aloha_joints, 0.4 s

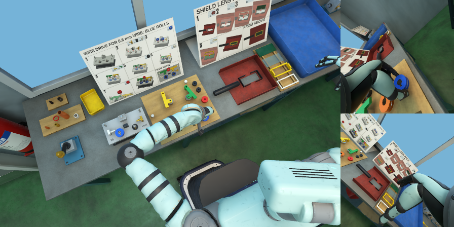R joints -15 97 76 118 147 -124 77, 320 -393 347, 0 0 -100, 100 0 0, 81, tips 13 -10 103, 18 89 104, 3 89 105. L joints 89 43 -85 106 95 -46 16, 431 -35 22, -1 0 -100, -17 98 1, 25, tips 13 -13 104, 13 -65 105, 5 -37 62. Torso joints 231. Base. Camera 243 240 966, 28 -13 -95, -42 -91 0
[1.556, 0.744, -1.485, 1.853, 1.665, -0.805, 0.271, 0.31, 0.013, -0.013, 0.104, 0.013, -0.065, 0.105, 0.005, -0.037, 0.062, -0.267, 1.694, 1.319, 2.059, 2.568, -2.171, 1.342, 1.00, 0.013, -0.010, 0.103, 0.018, 0.089, 0.104, 0.003, 0.089, 0.105, 0.231, 0.000, 0.000, 0.000]

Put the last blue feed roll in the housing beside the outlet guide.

[1.555, 0.745, -1.485, 1.851, 1.667, -0.804, 0.268, 0.07, 0.015, -0.036, 0.099, 0.016, -0.042, 0.099, 0.005, -0.037, 0.059, -0.267, 1.695, 1.319, 2.059, 2.568, -2.171, 1.342, 1.00, 0.013, -0.010, 0.103, 0.018, 0.089, 0.104, 0.003, 0.089, 0.105, 0.231, 0.000, 0.000, 0.000]
